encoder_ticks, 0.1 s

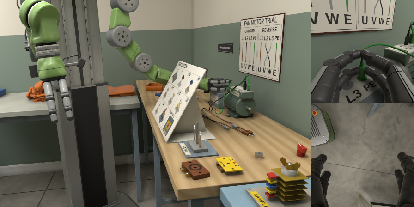R joints 10 -2 71 43 131 139 130, 552 -263 195, 8 6 -99, 98 -20 7, 126, tips 18 -74 147, 18 74 147, -18 74 147, -18 -74 147. L joints 86 -14 42 41 124 -70 -8, 321 657 123, 87 49 2, 49 -87 -4, 0, tips 19 1 146, 18 -7 147, -18 -10 145, -18 10 145. Torso joints 819. Base. Camera 1279 -419 381, -82 52 -24, 54 84 -4
2157,2022,2861,2542,3538,3630,3526,126,18,-74,147,18,74,147,-18,74,147,-18,-74,147,3028,1888,2521,2517,3456,1252,1957,0,19,1,146,18,-7,147,-18,-10,145,-18,10,145,819,0,0,2048

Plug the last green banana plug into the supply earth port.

2151,2024,2863,2539,3533,3633,3528,126,18,-74,147,18,74,147,-18,74,147,-18,-74,147,3027,1907,2500,2496,3454,1254,1945,0,19,-35,116,18,45,98,-18,37,104,-18,-38,104,818,0,0,2048
